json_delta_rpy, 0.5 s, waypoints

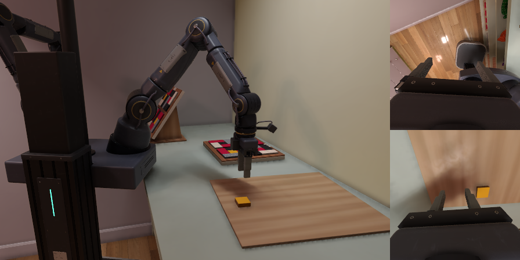R -46 -581 79, 0 0 -100, -96 -29 0, 48. L 340 286 314, 0 0 -100, 0 -100 0, 110. Base. Camera -914 -536 436, 96 13 -25, 13 -99 -1

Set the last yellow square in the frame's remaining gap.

{"right": {"position": {"x": -93.1, "y": 4.7, "z": -17.1}, "rotation": {"roll": 0.0, "pitch": 0.0, "yaw": -0.5}}, "left": {"position": {"x": -0.3, "y": -0.1, "z": 0.2}, "rotation": {"roll": 0.0, "pitch": -0.1, "yaw": 0.0}}}
